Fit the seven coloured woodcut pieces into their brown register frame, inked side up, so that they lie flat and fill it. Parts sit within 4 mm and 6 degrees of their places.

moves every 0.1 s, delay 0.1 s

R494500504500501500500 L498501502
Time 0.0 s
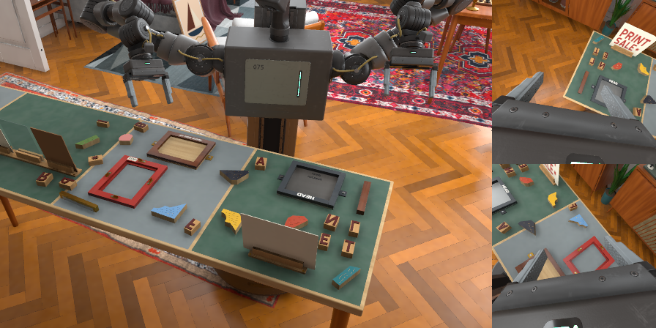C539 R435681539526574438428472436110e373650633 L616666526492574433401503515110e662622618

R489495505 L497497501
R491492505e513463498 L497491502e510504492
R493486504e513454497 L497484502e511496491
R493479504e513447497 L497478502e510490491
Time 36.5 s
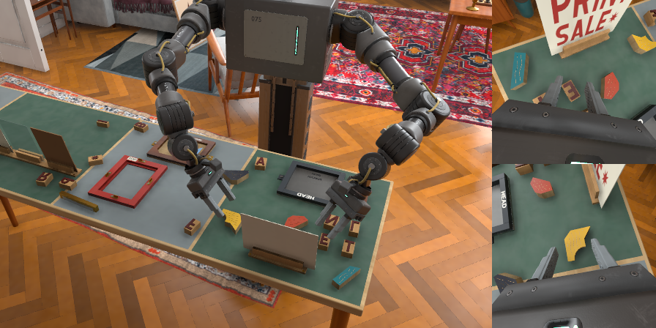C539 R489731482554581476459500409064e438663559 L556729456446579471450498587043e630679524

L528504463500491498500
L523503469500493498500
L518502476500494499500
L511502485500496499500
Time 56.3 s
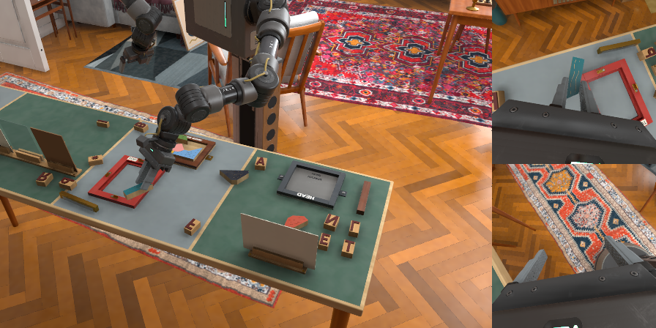C539 R385724689463582544577500564110e374622670 L425724497452581466442500581022e512673552

R500501499 L501501499
hold
hold
hold
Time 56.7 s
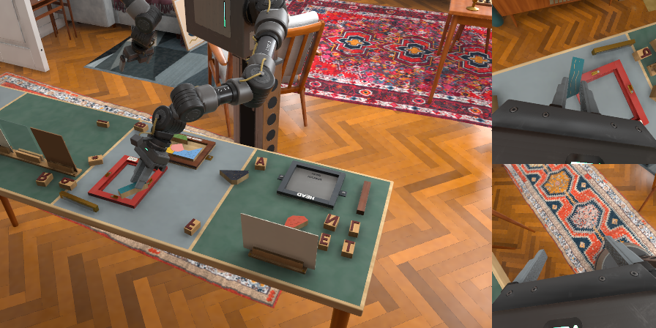C539 R385724691464582545578500563110e373622673 L422724498452581467443500582022e509673551

hold
L500501501
hold
hold
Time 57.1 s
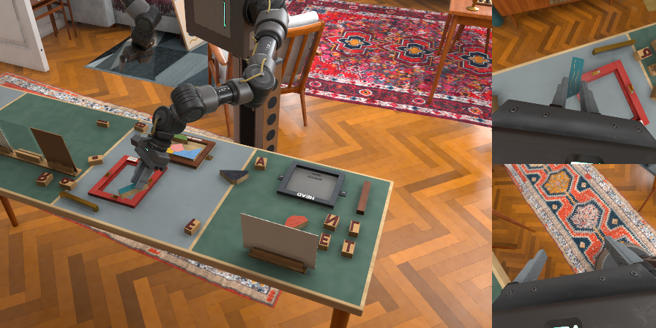C539 R385724690464582545578500563110e373622673 L422724498452581467443500582022e509673551

L500501501 B500500500
L502501504500496500500
L504501508500492500500
L507501514500487500500
L509502519500483500500
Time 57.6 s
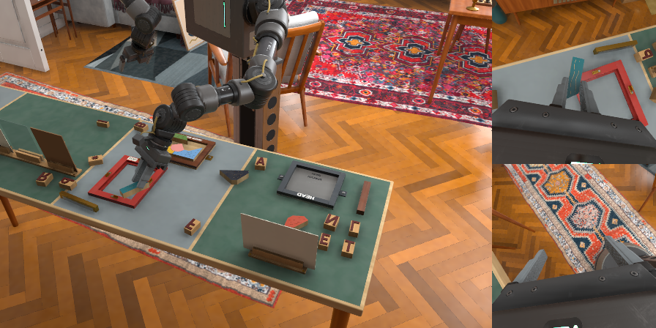C539 R385724690464582545578500563110e373622673 L423724500454581464438500579022e511674551

L510503522500481500500
L510502522500481500500
L510503522500481499500
L510503522500481499500e486493500
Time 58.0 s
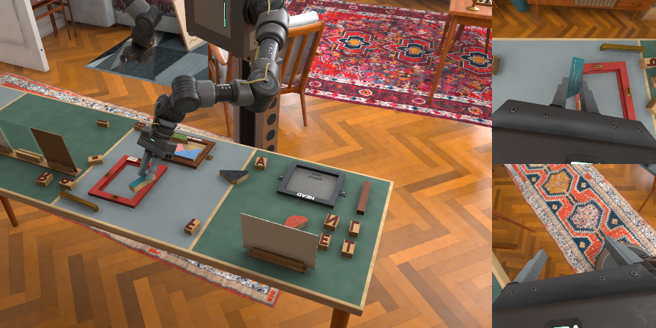C539 R385724690464582545578500563110e373622673 L427724509464581453420499560022e512678552

L509502521500483500500e485482498
L508501520501483500500e483466495
L508502520501484499500e478451495
L510502519501483499500e476446497
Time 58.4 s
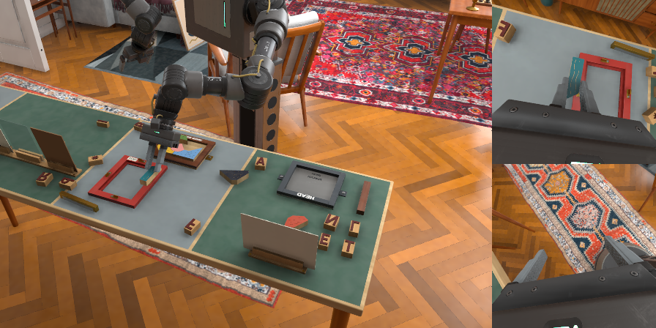C539 R385724690464582545578500563110e373622673 L431725518477581445407499537022e507672552

L510502515501485499500e477455501
L508501510500489499500e481466502
Re500495503 L505502509500492499500e484474504
L505502511501491500500e481475505
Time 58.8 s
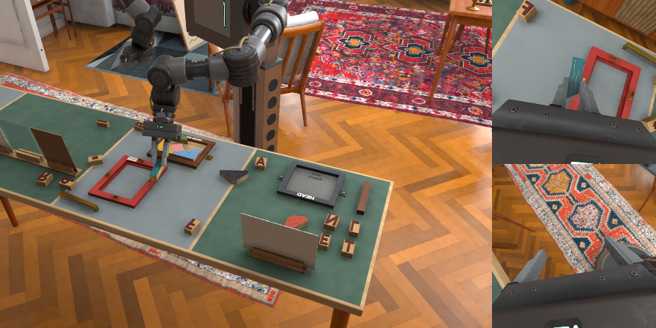C539 R385724690464582545578500563110e373622673 L435725524489581442402500518022e498655551

L507501516501487500500e476472509
L509502522500483500500e470467514
L510502524500481500500e466467518
L511502524500480499500e467471520
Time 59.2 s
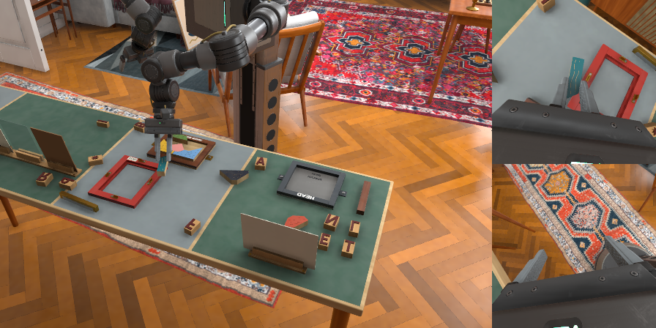C539 R385724690464582545578500563110e373622673 L438726531500581441400499499022e488644555

L511501523501481499500e469479520
L510502522501482500500e475483518
L509502518500486500500e482487514
L506501512500490500500e488490510
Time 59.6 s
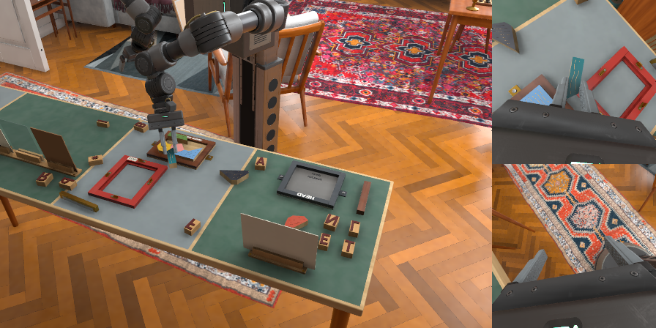C539 R385724690464582545578500563110e373622673 L443726541516581444404499472022e476635563

L505502511500492500500e490491509
L505502513500491500500e488490511
L507502517500487499500e486487514
L509502522501483499500e483487517
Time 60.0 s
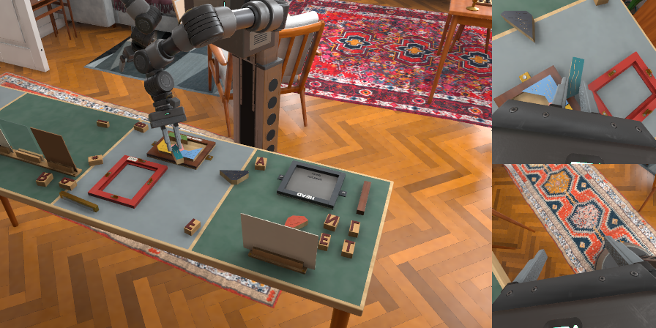C539 R385724690464582545578500563110e373622673 L445727546524581446409499458022e470632568

L510502525501481500500e483485519
L510502526500481500500e485486518
L511502526500481500500e488490515
L510502525500481500500e490491513
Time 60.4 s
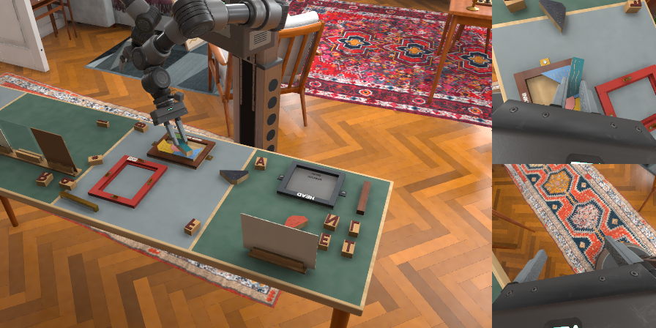C539 R385724690464582545578500563110e373622673 L449727556537581455423500436022e463628575

L510502525501481500500e493492510
L510503526501481500500
L510505525500481499500
L509507523500483499500e499503500
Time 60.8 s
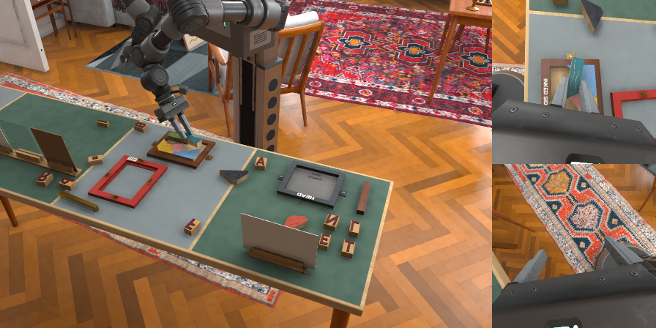C539 R385724690464582545578500563110e373622673 L454728567548581467444499417022e459627579

L506508517501488500500e499500501
L503507509501493500500e499497502
L502506504e499497502
L500504502500499500500e500495502
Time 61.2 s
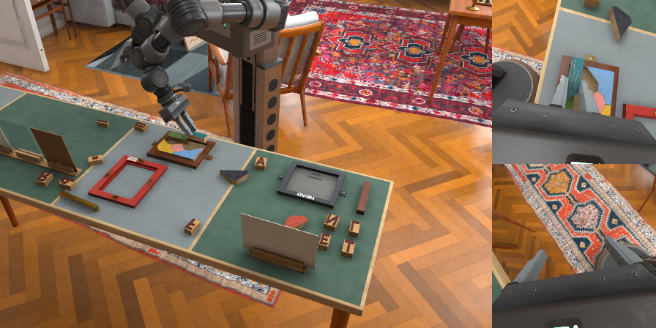C539 R385724690464582545578500563110e373622673 L457730574554581477461500408022e458629579

Le501497500
hold
hold
hold
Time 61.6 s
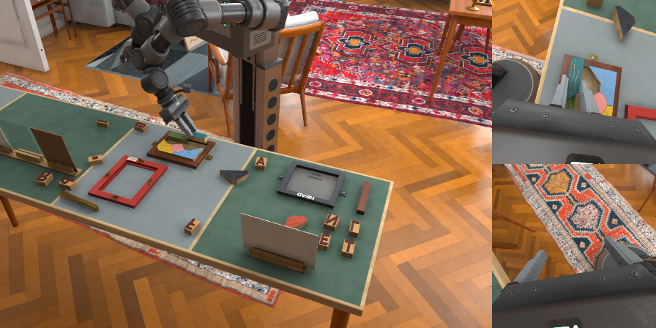C539 R385724690464582545578500563110e373622673 L457731575554581478462500408022e458629580

L501503500
L501505499499500500500
L500506499
L500507500
L499507501
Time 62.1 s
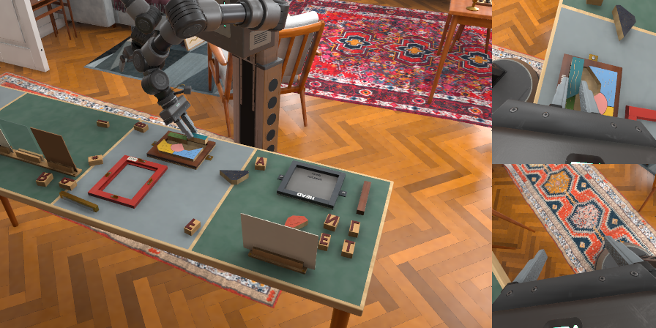C539 R385724690464582545578500563110e373622673 L457732574554581477462500408022e457631580

L499507501
L499507500
L500508500
L500508500
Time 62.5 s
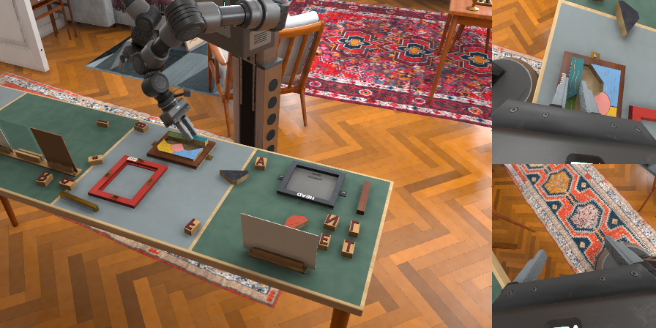C539 R385724690464582545578500563110e373622673 L457735575554581477462499408022e457633580

L500508500
hold
L500503501
hold
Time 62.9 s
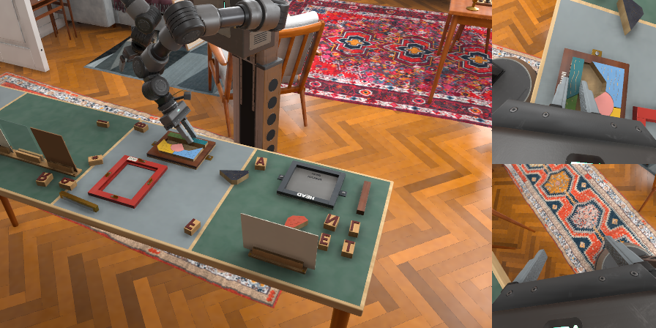C539 R385724690464582545578500563110e373622673 L457738575554581477462500408022e456635580

L500501501500500500510
hold
hold
hold
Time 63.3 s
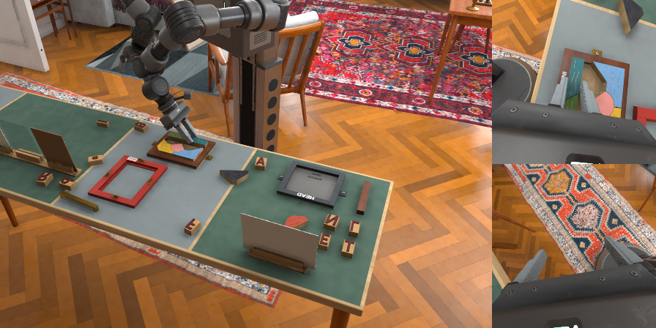C539 R385724690464582545578500563110e373622673 L457738575555581477462499408032e456635580

hold
L500495500
L501488499500501500503
L503480497500504500500e506476501
L505475494500509500508e508470502
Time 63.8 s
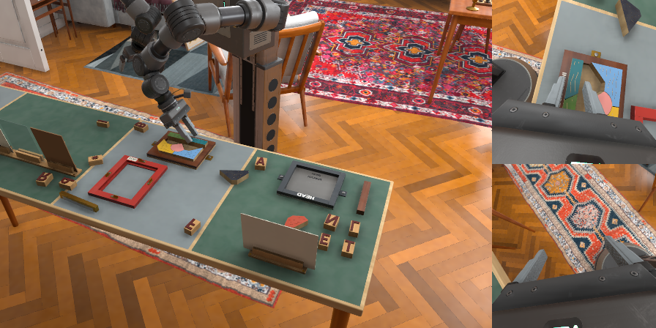C539 R385724690464582545578500563110e373622673 L457735575554581477461499408035e457633580

L508480490499514499500e508473502
L510490487499517499507e507481500
L510497485499518499500e507486498
L509501486500518499506e507489498
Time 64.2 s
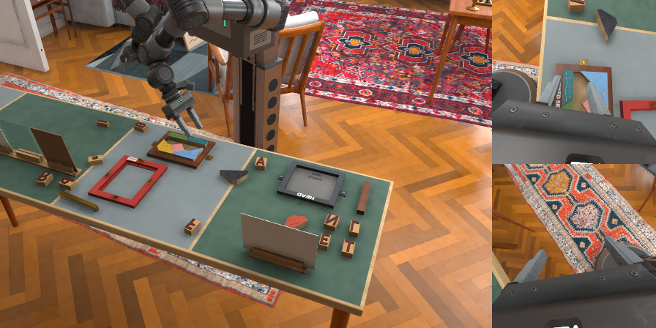C539 R385724691464582545578500563110e373622673 L460727571549580466444499417050e460624580

L510502487500519499500
L510501487499519499505
L510501487499519500500
L510502487499519500503
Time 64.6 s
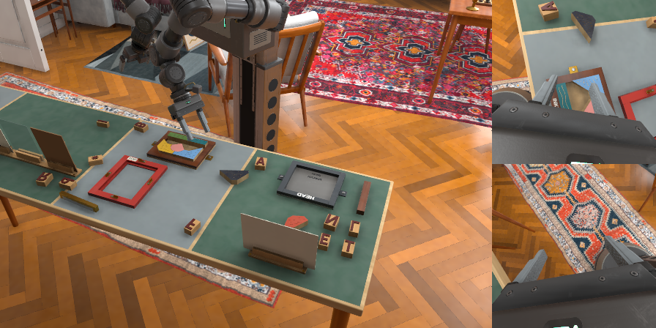C539 R385724690464582545578500563110e373622673 L464727565539579453424500435061e462622578

L509502487499518500500
L509502487499518499500e513497489
L509502487499518499500e517501485
L509502488499518500500e520502483
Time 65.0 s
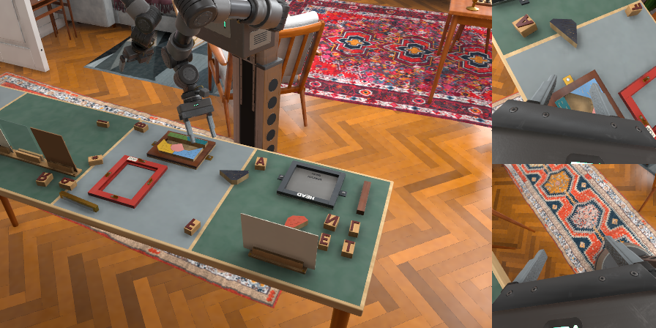C539 R385724690464582545578500563110e373622673 L468727559525578443409499459064e467621574

L508502489499516500500e520502483
L506502491499514500503e518502486
L504501494499511500500e515500489
L504501495499508500500e514499491
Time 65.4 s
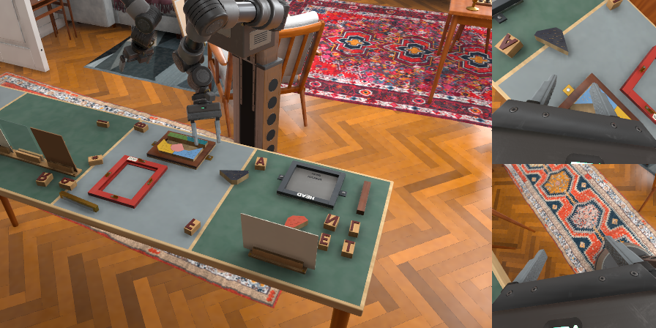C539 R385724690464582545578500563110e373622673 L471727554511578438402499482064e474624567

L505501493499511500500e519501488
L507502491499515500500e528503483
L509502489499517500500e537504479
L510502488499518500500
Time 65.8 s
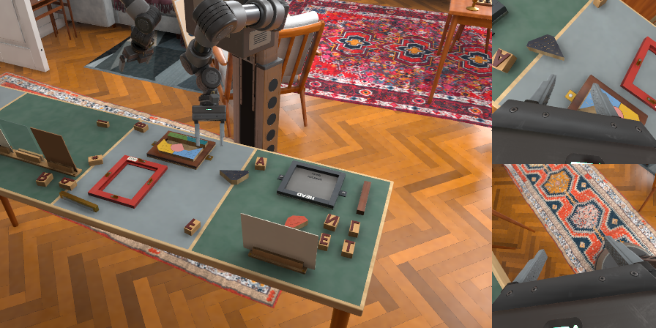C539 R385724691464582545578500563110e373622673 L473727551500577436400499499067e482626562

L509502489499519500500
L508502490499519500500
L508502491500518501500e594519479
L508502491500517501500e610532486
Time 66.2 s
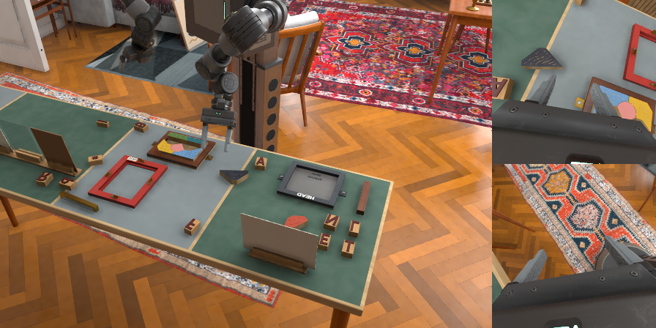C539 R385724690464582545578500563110e373622673 L477728547483576438404500527067e505630552

L509502491499516501500e608536499
L507501492499514501500e591533510
L504500494499511501500e568525514
L503500496499509500500e548517513
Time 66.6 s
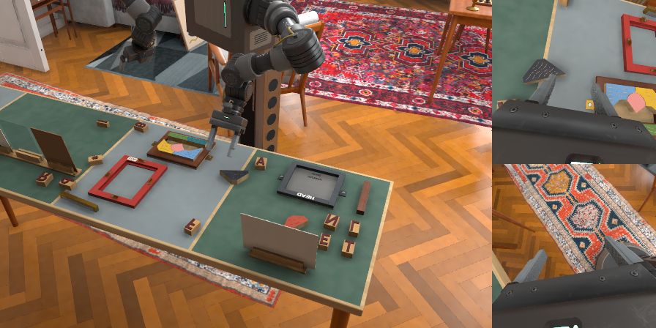C539 R385723690464582545578500563110e373622673 L481729543469576443412499547067e547645550

L504502496500512500500e551514518
L506503493500515501500
L509502491500518502500
L510501491499520502500
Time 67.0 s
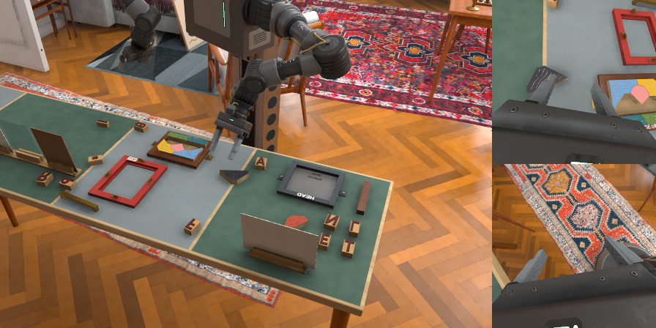C539 R384724690464582545578500563110e373622673 L482729540460575448421500561067e568652557

L509501491499520501500
L508501492499520501500
L508502492500520501500
L510503492500519501500
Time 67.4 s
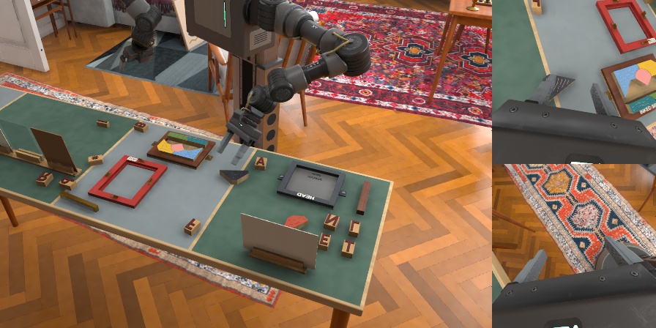C539 R385724690464582545578500563110e373622673 L487728536446574461441500581067e584654567

L510502492500519501500
L510502492500519501500
L510502492499519501500
L510502492499519501500
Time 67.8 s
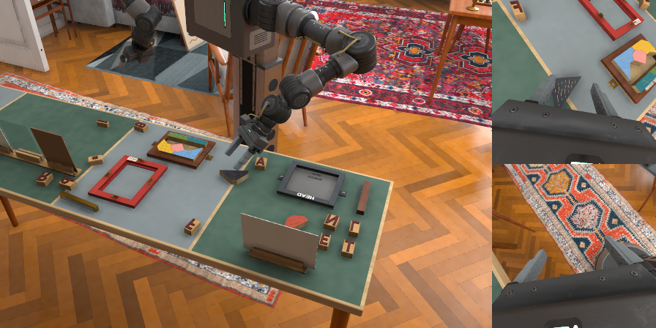C539 R385724690464582545578500563110e373622673 L491729533436573478467499594067e589654571

L510502492500518501500
L509502493500516501500
L507502495500513501500
L505501497500509500500
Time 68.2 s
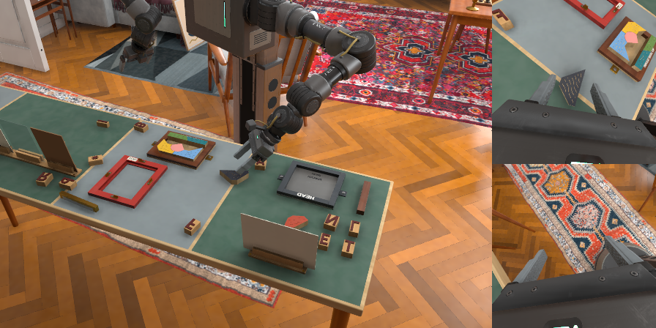C539 R385724690464582545578500563110e373622673 L496729529431572495493500600067e588654570

L503501499
L501501500500502500500
hold
hold
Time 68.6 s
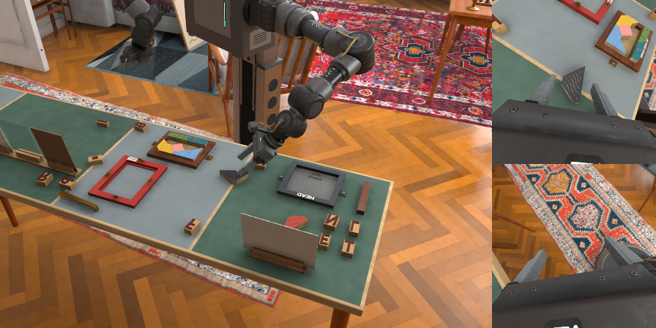C539 R385724690464582545578500563110e373622673 L497729528430572501502500600067e587654569

hold
L495506500
L491511500
L488516500500501500500
L487519500
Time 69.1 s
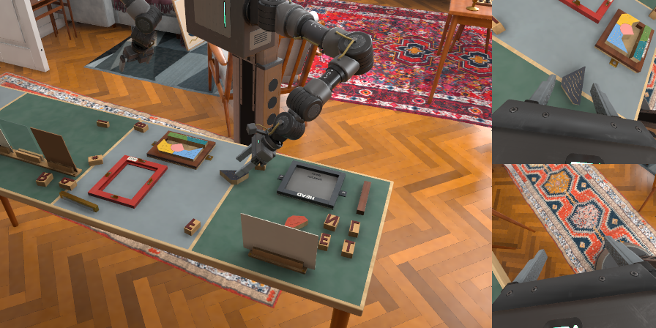C539 R385724690464582545578500563110e373622673 L495731528430572501502500600067e585654568

L491517501500501499500
L497512500
hold
hold
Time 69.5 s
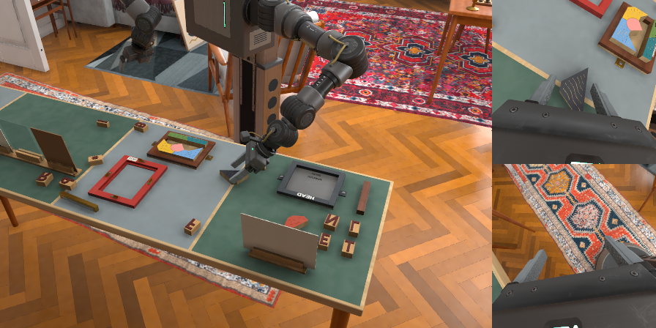C539 R385724690464582545578500563110e373622673 L491738528431572503504500600067e580655564

L500501501
L500501500500500500477
L500501500
hold
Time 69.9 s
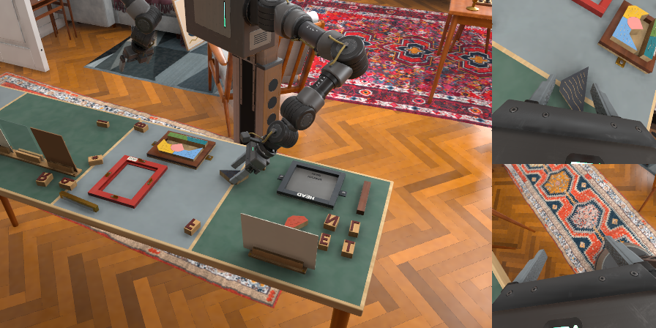C539 R385724690464582545578500563110e373622673 L492738528431572503504500600067e580655564

hold
hold
hold
L500498500
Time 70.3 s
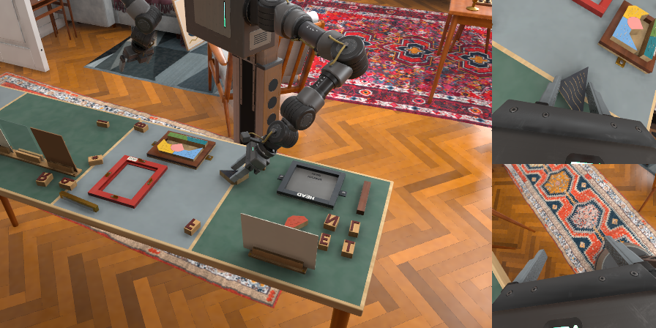C539 R385724690464582545578500563110e373622673 L492738528431572503504500600048e580655564

L500492500500500500494
L497483503500501500500
L492473508500502501500
L483474517500504500500
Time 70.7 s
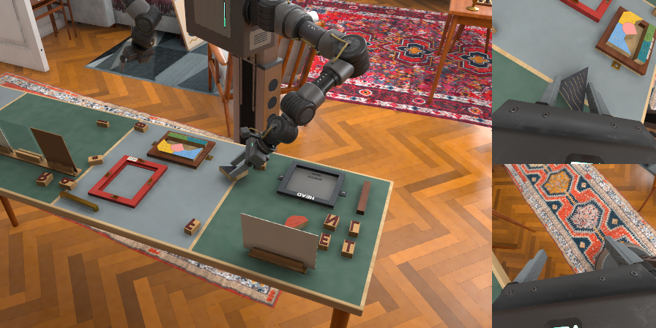C539 R385724690464582545578500563110e373622673 L491733529431572503504500600048e581655565

L471485528500508500500
L463496535500510500500
Re500496502 L460500537500510500500e478495486
L461501537500510500500e475494484
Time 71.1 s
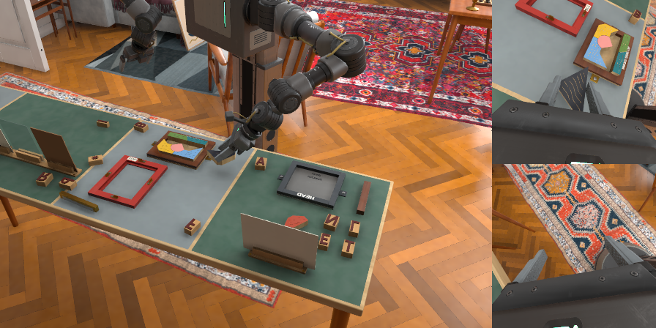C539 R385724690464582545578500563110e373622673 L478727541432572511516500599048e579654563

L462500537500510501500e473494484
L463501537500510501500e471496486
L466501534500509500500e471499485
L471502528500508500500e473499488
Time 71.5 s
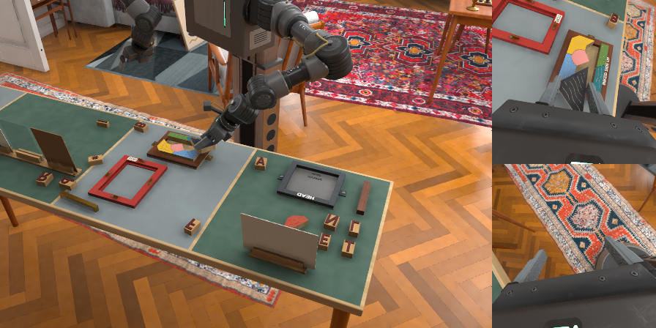C539 R385724690464582545578500563110e373622673 L462727557434572520530500595048e566652556

L477505522501506500500
L485507515501504500500
L492507509500502500500
L496505503
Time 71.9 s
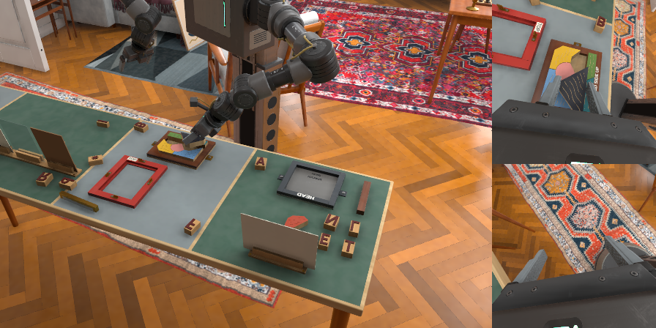C539 R385724690464582545578500563110e373622673 L453729566436572526538500593048e556652552

L499503501
hold
hold
L500503501500501500500
L499504501500502500500
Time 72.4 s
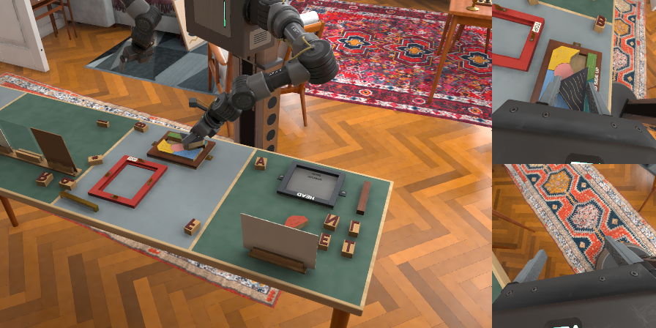C539 R385724690464582545578500563110e373622673 L453729566436572526538500593048e554653552

L499504501
hold
hold
hold
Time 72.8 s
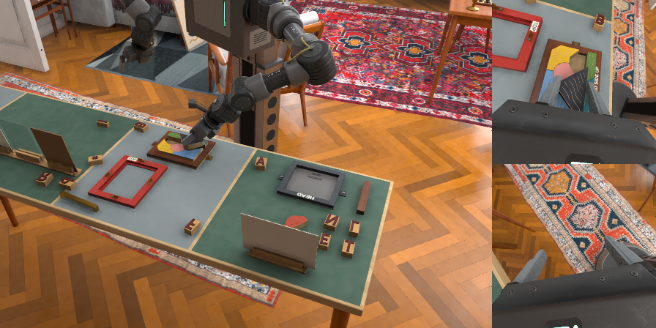C539 R385724690464582545578500563110e373622673 L453730566436572527539500592048e554654551

hold
L501502500499500500500
L501503499
L501505500
L500506500
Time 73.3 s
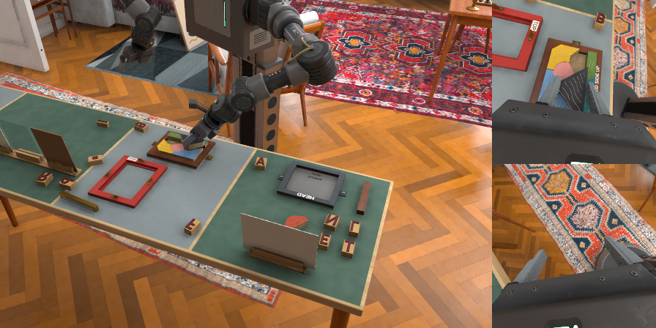C539 R385724690464582545578500563110e373622673 L453731566436572527539501592048e554654551

L500507501
L499507501
L499507500
L500507500
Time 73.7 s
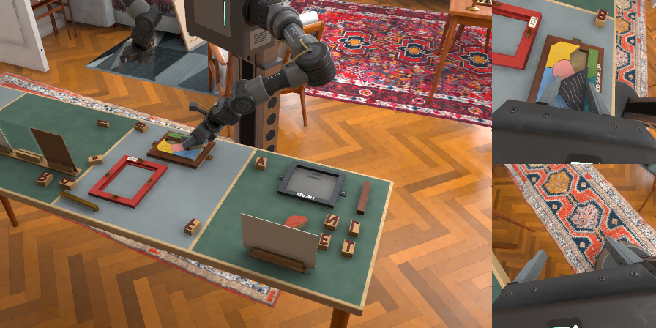C539 R385724690464582545578500563110e373622673 L453734566436572527539501592048e553655551

L500507500
L500505500
L501503501
hold
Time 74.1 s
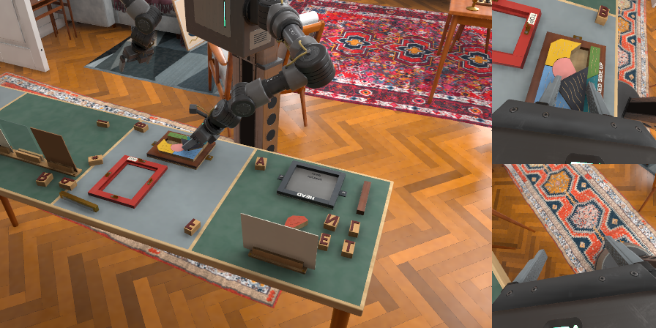C539 R385724690464582545578500563110e373622673 L453736566436572527539501592048e552656551

hold
L501502500500500500510
L501502500500500499509
hold
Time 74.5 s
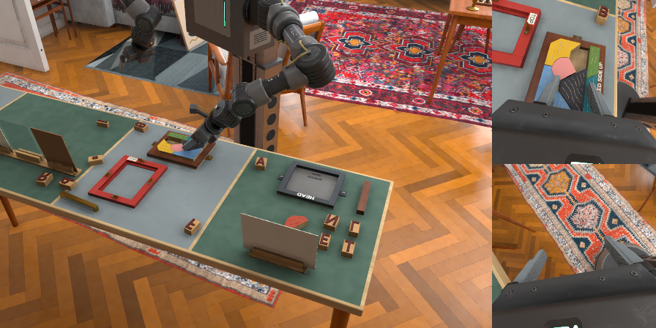C539 R385724690464582545578500563110e373622673 L453736566436572527539501592058e553656551

hold
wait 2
L500495500
L501487499
L506477494500498500500
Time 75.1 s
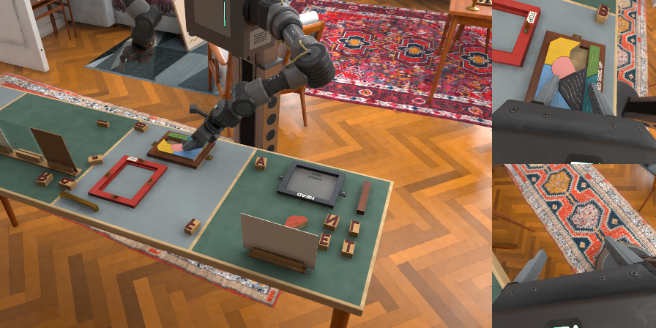C539 R385724690464582545578500563110e373622673 L453735567437573527539500592057e553655551

L514472486500495500500
L525481474500491499500
L535495464500489499500
L539502459500488498500
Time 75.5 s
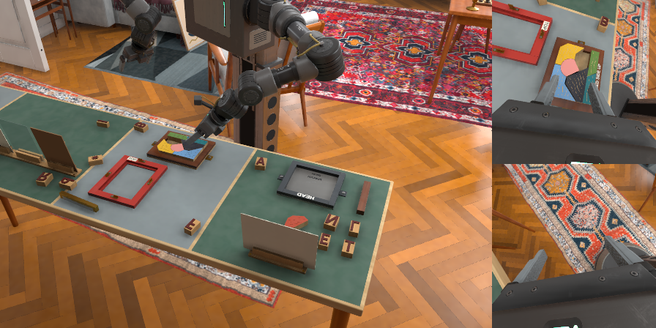C539 R385724690464582545578500563110e373622673 L459725560435573522532500595057e562652554

L540504458501487498500
L539504459501487498500
L540504460500487498500
L540504459500487498500
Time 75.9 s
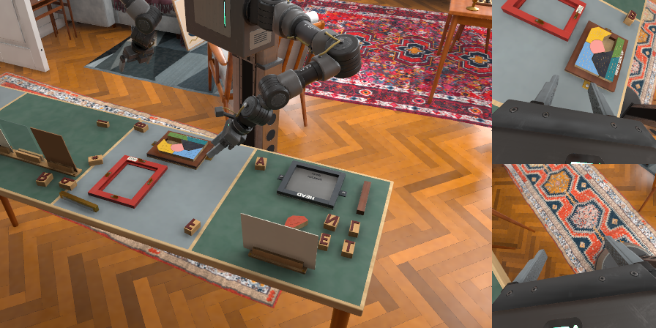C539 R385724690464582545578500563110e373622673 L476726542434575510514499599057e575652561

L540504459500487498500
L540503459500487498500
L540504460500487498500
L541504459500486498500
